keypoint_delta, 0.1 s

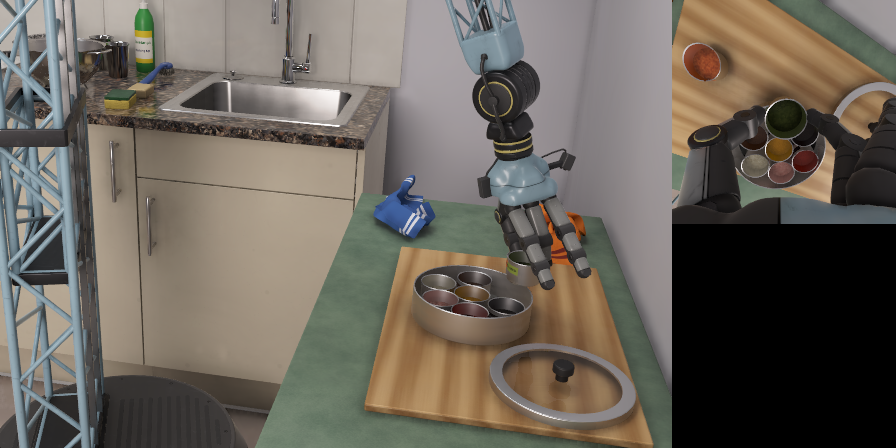R 342 521 1213, 25 97 1, 25 -6 -97, 53, tips 0 -37 176, 30 124 157, 0 40 180, -30 124 157. Camera 642, 2 37 93, 100 -5 0

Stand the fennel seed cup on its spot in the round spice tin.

R478504498499499490499501521t500504499i500500500m500494500r500500500
